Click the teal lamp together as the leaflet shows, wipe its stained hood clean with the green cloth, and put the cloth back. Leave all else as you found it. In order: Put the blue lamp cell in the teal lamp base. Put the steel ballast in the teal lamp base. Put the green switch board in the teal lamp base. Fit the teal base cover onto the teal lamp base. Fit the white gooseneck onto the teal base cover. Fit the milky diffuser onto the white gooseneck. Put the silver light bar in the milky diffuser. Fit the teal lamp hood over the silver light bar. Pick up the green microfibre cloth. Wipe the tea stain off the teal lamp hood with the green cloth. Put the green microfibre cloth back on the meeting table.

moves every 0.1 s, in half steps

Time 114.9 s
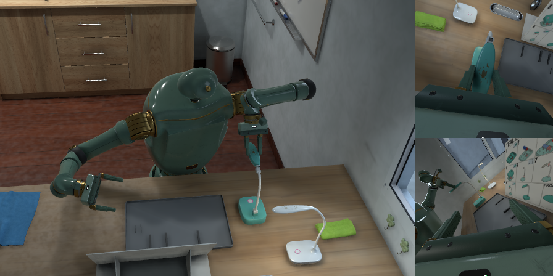C539 R429827555599507489487540409110e372845630 L560809601510587452402501481039e615770665

hold
L500506500
L500498500
L500496500
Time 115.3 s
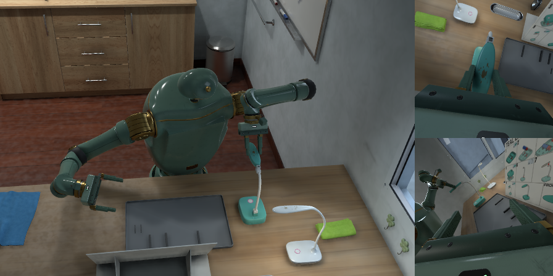C539 R429827555599507489487540410110e372845630 L560809601510587453402501481038e615770665

hold
hold
L498498501501500502510
L498498501501500502508
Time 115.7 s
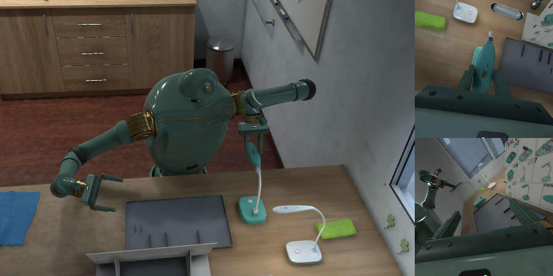C539 R429827555599507489487540409110e372845630 L560809600510588453402501481049e614769664

hold
L501500502
hold
hold
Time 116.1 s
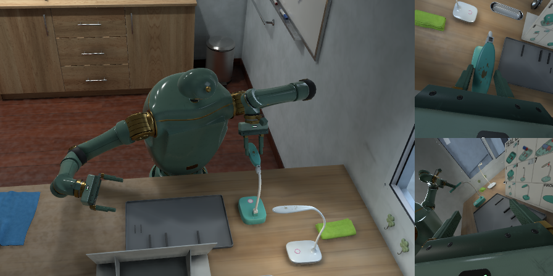C539 R429827555599507489487540409110e372845630 L560809600509588453402500481046e615770665

L500474500
L506450498
L535446490
L569458478500500500508
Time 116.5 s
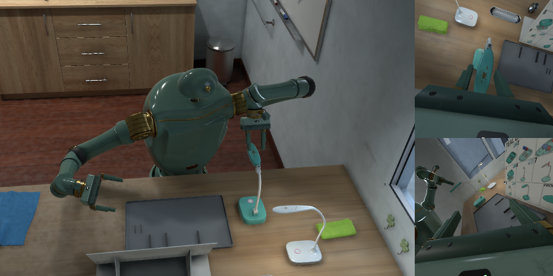C539 R429827555599507489487540409110e372845630 L563800599509588453402500481046e614767667

L592484472
L599506467499498498511
L599520467
L597530468500498500508e518530521
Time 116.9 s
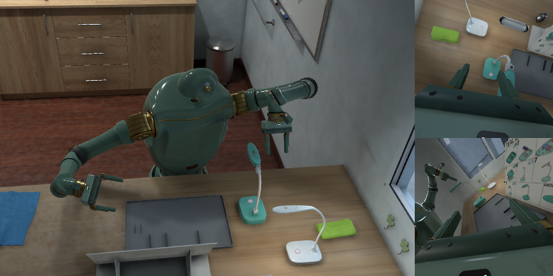C539 R429827555599507489487540409110e372845630 L584800592509588454402500481063e619774673

L597536468
L593540469499498498508
L593544469
L591548470499500498509
